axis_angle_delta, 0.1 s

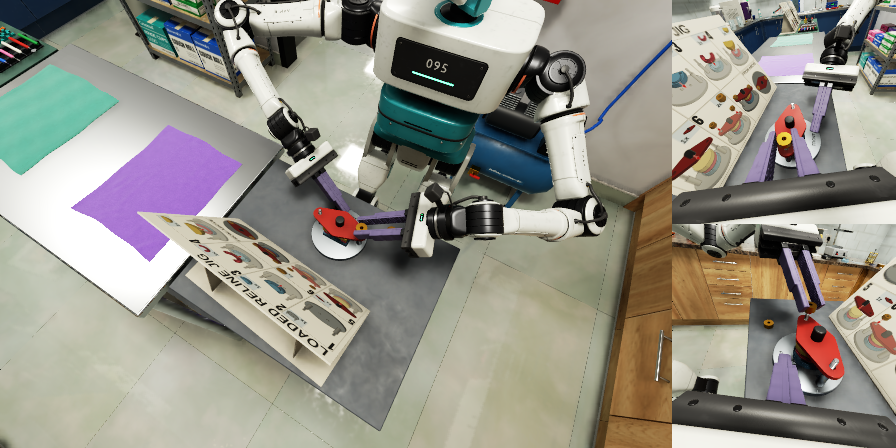R 432 -80 33, 27 79 -55, 95 -32 0, 0. L 494 -3 103, 17 -80 -57, -98 -20 0, 26. Base. Camera 796 86 736, -40 -21 -89, -46 89 0

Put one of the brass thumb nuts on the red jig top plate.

right position: -0.1 0.0 -0.4; rotation: -0.31 0.35 -0.88 0.2
left position: 0.1 0.0 -0.9; gripper: 0.0
base: 0.0 0.0 0.0
